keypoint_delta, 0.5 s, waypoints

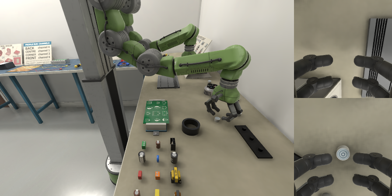R 295 394 468, 0 100 0, -59 0 81, 29, tips 18 -23 131, 18 22 131, -18 22 131, -18 -22 131. L 252 338 873, 0 100 0, -99 0 12, 29, tips 18 23 131, 18 -22 131, -18 -23 131, -18 22 130. Base. Camera 413, -4 51 86, 100 8 0

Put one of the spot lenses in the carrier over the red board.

R499509500499500503504500496t500500500i500500500m500500500r500500500 L500500500496500501504500499t500500500i500500500m500500500r500500500 B500500500
